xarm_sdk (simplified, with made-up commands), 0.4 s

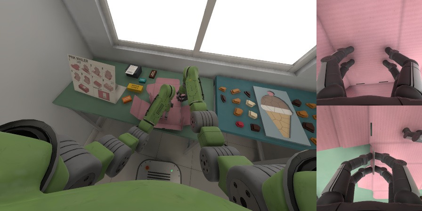R 614 -131 864, -2 0 -100, 0 100 0, 0, tips 19 3 142, 18 16 144, -18 16 144, -18 2 139. L 505 -3 818, -1 0 -100, 99 -17 0, 73, tips 19 45 147, 18 -44 147, -18 -46 147, -18 44 146. Base. Head 6 58. Camera 98 7 1562, 53 6 -85, 11 -99 0
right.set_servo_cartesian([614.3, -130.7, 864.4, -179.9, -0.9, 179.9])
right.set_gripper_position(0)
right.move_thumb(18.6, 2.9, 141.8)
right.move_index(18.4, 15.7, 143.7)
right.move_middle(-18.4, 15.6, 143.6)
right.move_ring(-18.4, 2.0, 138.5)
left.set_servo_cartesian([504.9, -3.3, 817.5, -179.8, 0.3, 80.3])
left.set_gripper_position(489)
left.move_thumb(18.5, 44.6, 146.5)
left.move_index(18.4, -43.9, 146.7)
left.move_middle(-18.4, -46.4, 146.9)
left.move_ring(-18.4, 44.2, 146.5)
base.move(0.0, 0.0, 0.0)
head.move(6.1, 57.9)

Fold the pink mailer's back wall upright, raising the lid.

right.set_servo_cartesian([600.5, -130.7, 868.9, -179.6, 9.9, 179.4])
right.move_thumb(18.8, 22.6, 127.1)
right.move_index(18.4, -1.6, 136.3)
right.move_middle(-18.4, -1.6, 136.1)
right.move_ring(-18.4, 12.4, 131.5)
left.set_servo_cartesian([502.7, -0.9, 802.3, -179.8, -0.1, 80.1])
left.set_gripper_position(390)
left.move_thumb(18.5, 44.5, 146.5)
left.move_index(18.4, -36.9, 147.7)
left.move_middle(-18.4, -43.4, 147.0)
left.move_ring(-18.4, 52.9, 147.4)
base.move(-0.1, 0.0, 0.0)
